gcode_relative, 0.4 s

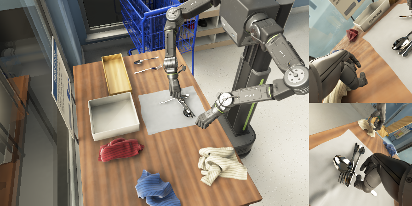R 445 112 832, 0 0 -100, 4 100 0, 6, tips 14 26 90, 15 53 91, 5 37 62, -8 34 55, -18 33 50. L 391 383 878, 0 0 -100, -100 -1 0, 8, tips 15 -25 90, 15 -54 92, 6 -37 62, -8 -34 55, -18 -32 50. Base. Camera 791 1087 1906, -14 -66 -74, -97 25 -3

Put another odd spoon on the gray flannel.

T1 G91 G1 X0.9 Y-0.3 Z-5.4
T2 G91 G1 X0.0 Y0.0 Z0.0 A0.0 B0.0 C0.0 S8.0
